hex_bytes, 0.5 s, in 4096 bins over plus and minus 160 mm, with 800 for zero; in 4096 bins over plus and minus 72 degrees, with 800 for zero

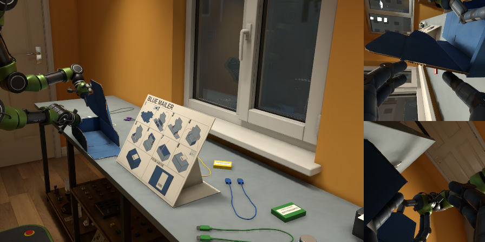R -541 425 1555, -37 8 93, -78 -57 -27, 68, tips 0 -41 146, 12 44 146, -12 44 147. L -452 360 1651, 61 14 -78, -8 99 12, 54, tips 0 36 146, 12 -34 146, -12 -34 146. Base. Camera 533, 1 28 96, 100 -2 0

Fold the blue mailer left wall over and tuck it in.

8018058008008008002BE80080080080080080080080080087B740A438006897C8948800800800800800800800800800800800800
